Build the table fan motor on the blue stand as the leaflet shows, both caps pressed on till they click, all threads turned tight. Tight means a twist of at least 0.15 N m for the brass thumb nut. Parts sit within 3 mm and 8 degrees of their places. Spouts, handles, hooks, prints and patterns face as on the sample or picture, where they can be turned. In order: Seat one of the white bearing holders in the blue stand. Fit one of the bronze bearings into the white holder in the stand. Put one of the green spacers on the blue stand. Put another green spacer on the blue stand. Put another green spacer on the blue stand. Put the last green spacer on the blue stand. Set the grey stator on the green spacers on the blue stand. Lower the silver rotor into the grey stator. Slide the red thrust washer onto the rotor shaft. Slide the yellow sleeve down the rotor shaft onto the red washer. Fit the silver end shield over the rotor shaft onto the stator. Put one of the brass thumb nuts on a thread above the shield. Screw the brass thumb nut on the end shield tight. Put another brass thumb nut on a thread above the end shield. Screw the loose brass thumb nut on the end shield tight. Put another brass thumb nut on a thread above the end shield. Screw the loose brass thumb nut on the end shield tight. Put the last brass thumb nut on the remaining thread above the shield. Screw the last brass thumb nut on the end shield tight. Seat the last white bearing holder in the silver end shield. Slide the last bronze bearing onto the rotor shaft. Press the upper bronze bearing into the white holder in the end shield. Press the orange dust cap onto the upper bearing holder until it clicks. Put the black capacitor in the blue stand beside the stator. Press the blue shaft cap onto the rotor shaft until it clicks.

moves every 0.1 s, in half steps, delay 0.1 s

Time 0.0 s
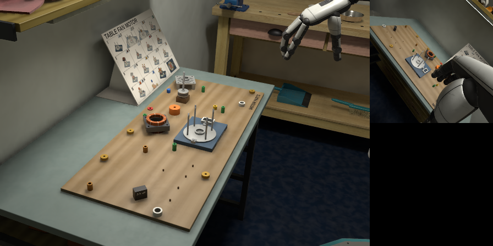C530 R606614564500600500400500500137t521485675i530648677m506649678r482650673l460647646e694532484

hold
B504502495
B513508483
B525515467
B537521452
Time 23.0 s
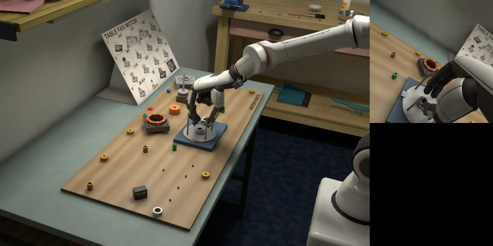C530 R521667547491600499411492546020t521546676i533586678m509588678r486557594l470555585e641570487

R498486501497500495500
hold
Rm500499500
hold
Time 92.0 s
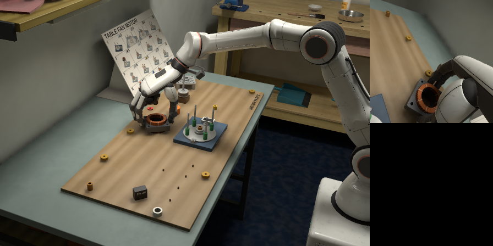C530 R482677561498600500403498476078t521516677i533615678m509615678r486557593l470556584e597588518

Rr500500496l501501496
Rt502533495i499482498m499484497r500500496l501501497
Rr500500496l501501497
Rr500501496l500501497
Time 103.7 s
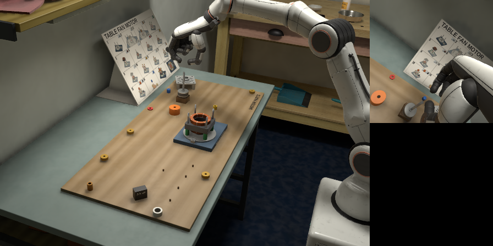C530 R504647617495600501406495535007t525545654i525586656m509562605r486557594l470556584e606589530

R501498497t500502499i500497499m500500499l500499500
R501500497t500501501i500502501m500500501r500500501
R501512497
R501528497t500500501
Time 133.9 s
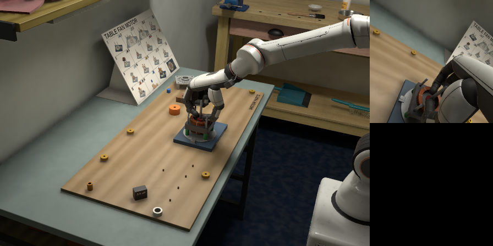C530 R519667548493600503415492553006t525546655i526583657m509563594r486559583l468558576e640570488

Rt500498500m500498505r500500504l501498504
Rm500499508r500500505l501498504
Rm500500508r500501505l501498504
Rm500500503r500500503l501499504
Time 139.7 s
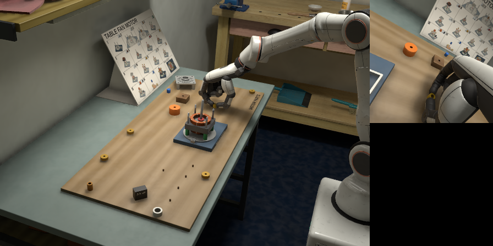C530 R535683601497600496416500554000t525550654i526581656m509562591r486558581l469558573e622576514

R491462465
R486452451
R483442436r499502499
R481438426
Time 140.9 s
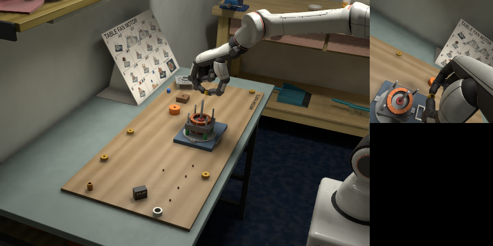C530 R523650560497600497415499553001t525550654i526581656m509564589r485561579l469559572e639570489

R486466451
R490476468
R494490485
hold
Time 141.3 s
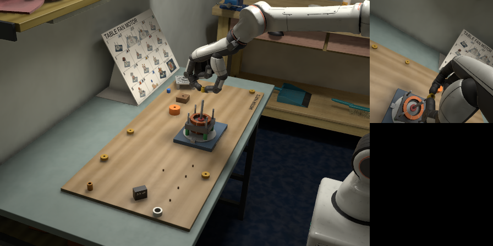C530 R520643549496600497415498553001t525550654i526581656m509564589r485561579l469559572e643570487

R502500499
R503498501498500501500
hold
hold
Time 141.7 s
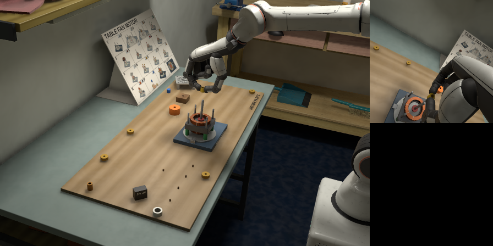C530 R520643548496600496415499553001t525550654i526581656m509564589r485561579l469559572e643570487

hold
hold
hold
R501500502
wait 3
R504514499
R504528499499500503500
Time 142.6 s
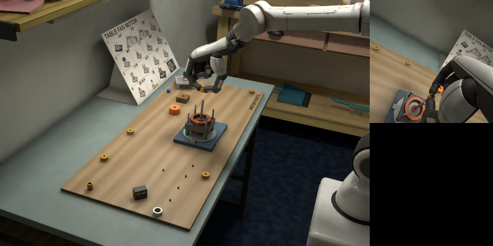C530 R520643548496600495415499553001t525550654i526581656m509564589r485561579l469559572e642570487

R504532499
R504526499
R504520499
R503516501
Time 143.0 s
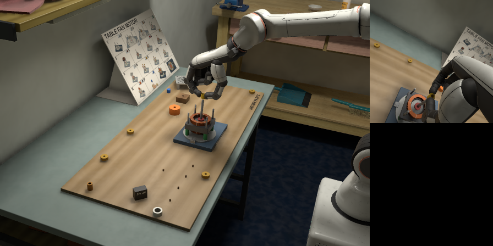C530 R520649548495600495415498553001t525550654i526581656m509564589r485561579l469559572e643570487

hold
hold
hold
hold
hold
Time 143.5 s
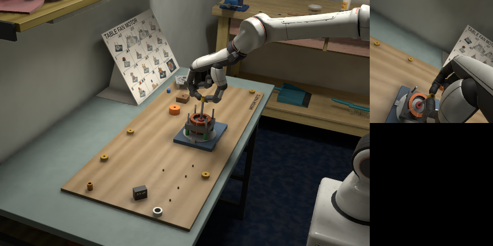C530 R520651548495600495415498553001t525550654i526581656m509564589r485561579l469559572e643570487

R500514500
R500530500
R500544500
R500546500
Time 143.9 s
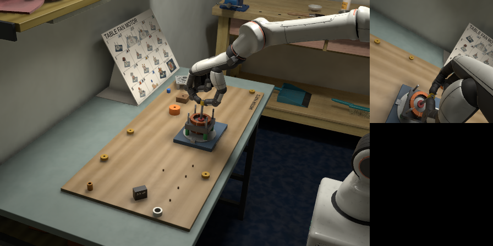C530 R520656548495600495415498553001t525550654i526581656m509564589r485561579l469559572e642570487

R500546500
R500540500t501503499i500496499
R501530502t500501500i500499500
R503520501t500499500i500501500
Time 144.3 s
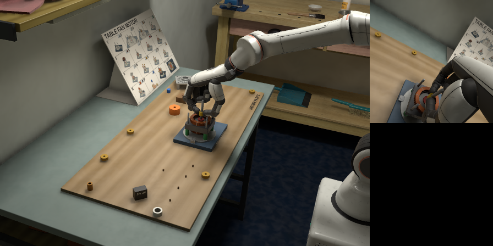C530 R520665548495600495415498553002t525550654i526581657m509564589r485561579l469559572e639570489

Rt500499500
R502502499t500498499i500502499
Rt500497500i500502500
Ri500503500
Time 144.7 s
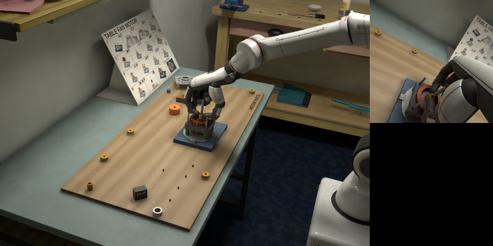C530 R520667548495600495415498553005t525548654i526583656m509564589r485561579l469559572e639570489

Rt500499500i500503500m500499502r500499502l500499502
Ri499502500m500499508r500500505l500500504
Rt500501500m500497510r500498505l501497507
Ri499501500m500499509
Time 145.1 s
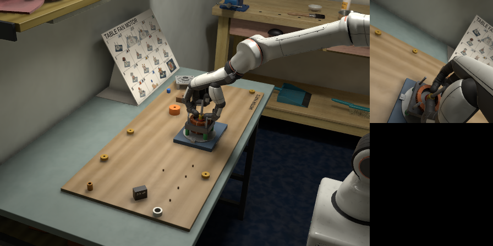C530 R520667548495600495415498553007t525546654i526586656m509563594r485560583l468559575e639570489

R500496500m500499506r500499503l501498504
R500482500m499501504r500500503
R501462502m499501503r500500503l501500502
R503442501m500501503r500500503l501500502
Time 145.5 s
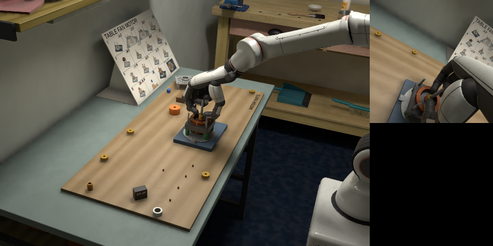C530 R520665548495600495415498553006t525547654i525587656m509561602r486559587l469556580e639570489

R502428499t500500501r500500503l501500502
R502424499m500500502r500500503l500500502
R500426500r500500503l500500502
R501438502r500499502
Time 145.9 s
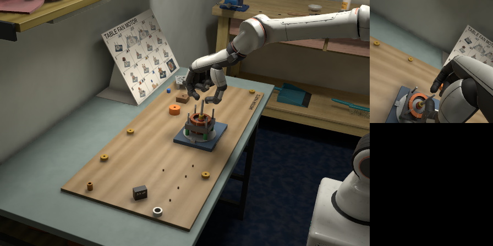C530 R520650548494600495415498553007t525547655i525587656m509562604r486559591l469556583e642570487

R501458502m500500501r500499502l501499501
R500478500
Rr500499501
Rr500499501
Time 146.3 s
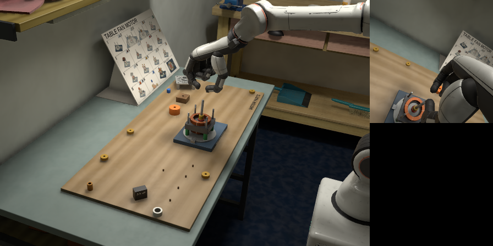C530 R520642548494600495415498553007t525547655i525587656m509561605r486558593l470555584e643570486

hold
Ri500500501
Rt500495505i499505506m499500506
Rt499479518i500525520m498507531
Rt500456522i503545521m498537561
Rt499451515i506547513m499573563
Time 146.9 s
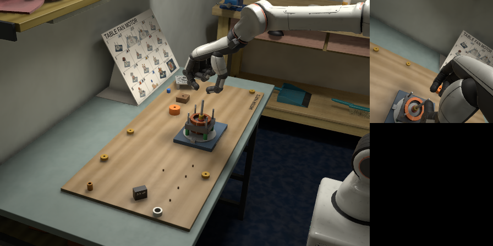C530 R520642548495600495415498553017t525540662i524596666m508561615r486557594l470555584e643570486

Rt499461503i505532501m502572539
Rt498480498i506513498m502553511
Rt498490498i504506498m502524500
hold
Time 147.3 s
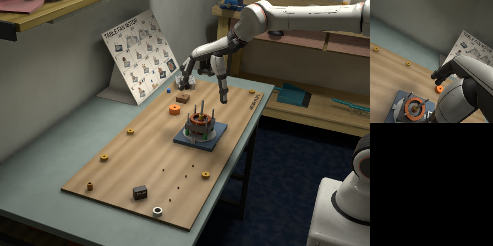C530 R520642548495600495415498553135t523487676i531643679m509643678r486557594l470555584e643570486

Rm500503500
R501500509500502500500t500510501i501498499m500492500
R500504524500506500500t500512501i501492499m500487500
R496508547500512500500t500515501i501491500m500488500
